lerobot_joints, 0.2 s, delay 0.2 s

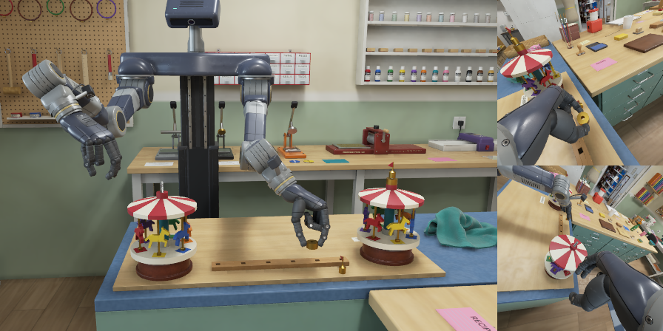R joints 9 80 9 32 28 -103 -63, 661 -211 244, -7 4 -100, 47 88 0, 37, tips 15 21 125, 23 73 125, 6 73 126, -10 40 66, -21 39 60. L joints -7 56 6 41 -43 -73 97, 730 267 87, 42 -3 -91, -13 -99 -3, 12, tips 15 -27 124, 15 -65 125, 7 -44 66, -10 -42 59, -21 -41 53. Torso joints 633. Base. Camera 1675 20 470, -97 10 -21, 10 99 1
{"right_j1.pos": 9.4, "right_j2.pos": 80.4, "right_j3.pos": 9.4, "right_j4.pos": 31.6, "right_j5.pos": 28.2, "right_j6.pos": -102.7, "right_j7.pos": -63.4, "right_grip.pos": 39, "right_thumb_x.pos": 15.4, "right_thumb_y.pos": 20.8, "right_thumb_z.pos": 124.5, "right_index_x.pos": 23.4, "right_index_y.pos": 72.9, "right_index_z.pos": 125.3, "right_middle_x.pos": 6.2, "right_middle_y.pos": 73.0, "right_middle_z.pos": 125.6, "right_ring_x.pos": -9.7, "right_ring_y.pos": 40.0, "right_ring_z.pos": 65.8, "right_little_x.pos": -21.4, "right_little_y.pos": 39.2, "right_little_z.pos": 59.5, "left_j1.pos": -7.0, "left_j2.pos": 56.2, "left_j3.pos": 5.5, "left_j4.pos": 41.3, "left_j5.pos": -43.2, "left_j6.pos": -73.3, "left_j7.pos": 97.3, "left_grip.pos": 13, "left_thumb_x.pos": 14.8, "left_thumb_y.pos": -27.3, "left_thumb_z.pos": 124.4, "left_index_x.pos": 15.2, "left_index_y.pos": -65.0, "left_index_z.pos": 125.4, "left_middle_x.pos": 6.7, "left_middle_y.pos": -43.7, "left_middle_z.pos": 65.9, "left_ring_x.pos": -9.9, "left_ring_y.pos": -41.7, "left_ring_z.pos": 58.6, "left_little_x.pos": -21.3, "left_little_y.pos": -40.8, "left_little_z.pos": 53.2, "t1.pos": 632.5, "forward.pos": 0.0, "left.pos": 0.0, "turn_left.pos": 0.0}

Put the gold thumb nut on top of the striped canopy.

{"right_j1.pos": 9.4, "right_j2.pos": 80.4, "right_j3.pos": 9.4, "right_j4.pos": 31.6, "right_j5.pos": 28.2, "right_j6.pos": -102.6, "right_j7.pos": -63.4, "right_grip.pos": 39, "right_thumb_x.pos": 15.3, "right_thumb_y.pos": 20.8, "right_thumb_z.pos": 124.6, "right_index_x.pos": 23.4, "right_index_y.pos": 73.0, "right_index_z.pos": 125.3, "right_middle_x.pos": 6.1, "right_middle_y.pos": 73.0, "right_middle_z.pos": 125.6, "right_ring_x.pos": -9.7, "right_ring_y.pos": 40.2, "right_ring_z.pos": 65.4, "right_little_x.pos": -20.8, "right_little_y.pos": 39.2, "right_little_z.pos": 58.9, "left_j1.pos": -9.7, "left_j2.pos": 54.5, "left_j3.pos": 5.8, "left_j4.pos": 56.6, "left_j5.pos": -34.1, "left_j6.pos": -75.9, "left_j7.pos": 76.3, "left_grip.pos": 0, "left_thumb_x.pos": 16.9, "left_thumb_y.pos": -36.6, "left_thumb_z.pos": 122.4, "left_index_x.pos": 16.9, "left_index_y.pos": -55.1, "left_index_z.pos": 122.6, "left_middle_x.pos": 6.7, "left_middle_y.pos": -44.6, "left_middle_z.pos": 64.0, "left_ring_x.pos": -9.9, "left_ring_y.pos": -42.6, "left_ring_z.pos": 56.8, "left_little_x.pos": -21.2, "left_little_y.pos": -41.7, "left_little_z.pos": 51.4, "t1.pos": 632.5, "forward.pos": 0.0, "left.pos": 0.0, "turn_left.pos": 0.0}
